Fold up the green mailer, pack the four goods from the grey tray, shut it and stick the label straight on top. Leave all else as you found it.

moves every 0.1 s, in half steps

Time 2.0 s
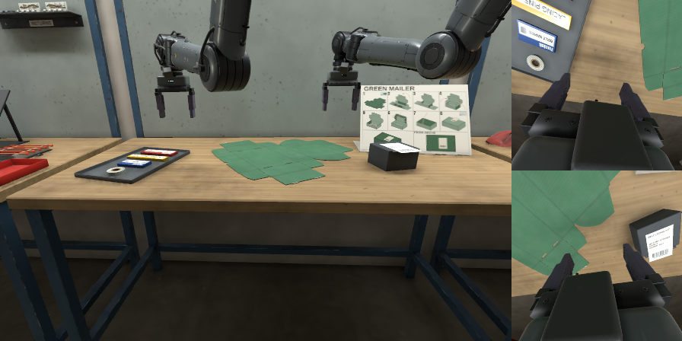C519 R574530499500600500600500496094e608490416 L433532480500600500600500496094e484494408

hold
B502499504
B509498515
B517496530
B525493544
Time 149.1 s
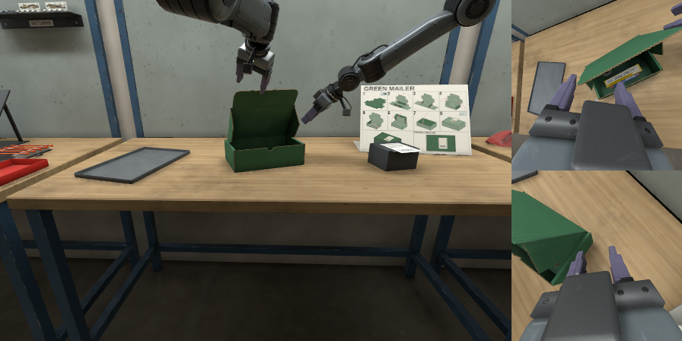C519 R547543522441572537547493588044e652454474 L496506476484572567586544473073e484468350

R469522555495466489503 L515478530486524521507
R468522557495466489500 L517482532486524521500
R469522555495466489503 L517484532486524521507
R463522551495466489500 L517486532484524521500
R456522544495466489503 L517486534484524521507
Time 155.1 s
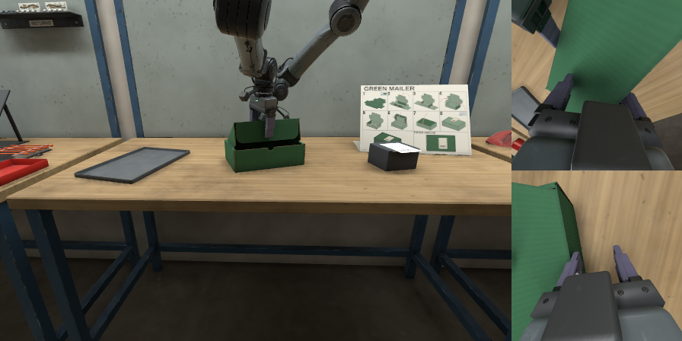C519 R494563528452587485470500595059e573454503 L504549491493598518558518421084e496468397

L505530488518500504500
L505526490516500502500
L505522492
L503516494502500498504
L502512496
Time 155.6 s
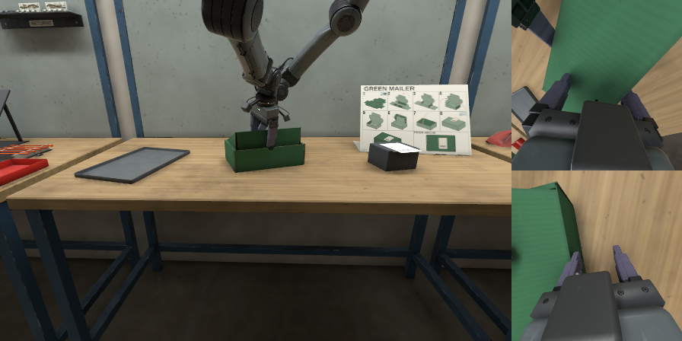C519 R494563528452587485470500595059e573454503 L504554489491596528557528422093e492469391

hold
L504512496490498495500
L505518492481498492500
L505518492475500490500
L505516494473500489500
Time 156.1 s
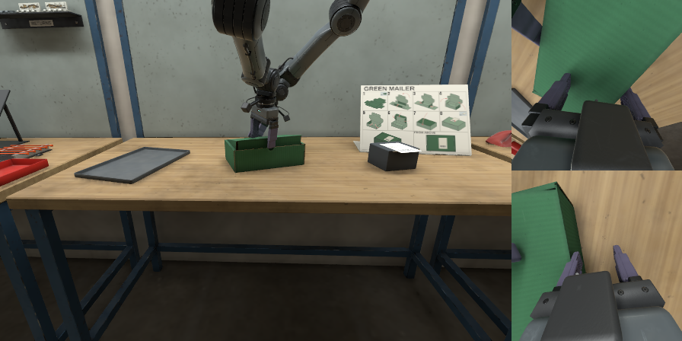C519 R494563528452587485470500595059e573454503 L505556488494599515558516420093e495469396

L502516496473500489500
R502498500 L502518498475500488500
R505478511 L502516498481498490500
R510454519 L502512498485498490500
R530442527e577496536
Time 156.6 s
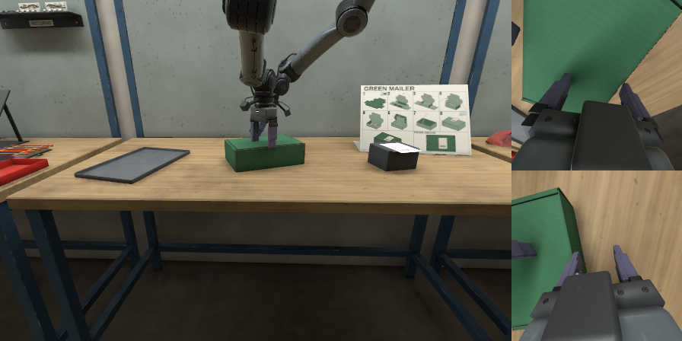C519 R496556531452587485470500595060e579455506 L505558488499600501558501419092e500465407

R548442523 L501504494
R559446516 L500478496
R553450515 L500450496
R531468511 L498432502
R510490505 L498436500
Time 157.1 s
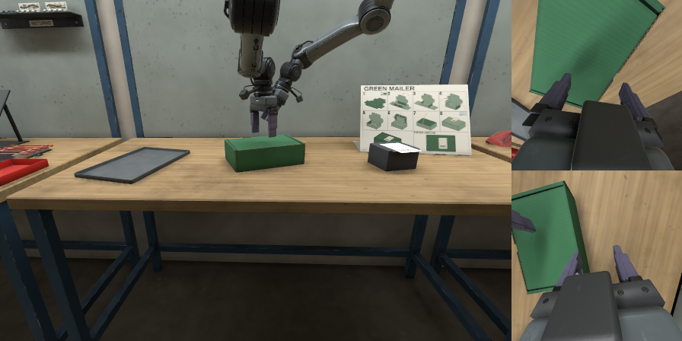C519 R508544535453587485470500595060e600452512 L506547488501600499558499419092e501466404

L496462498
L500488498
hold
hold
R520500476
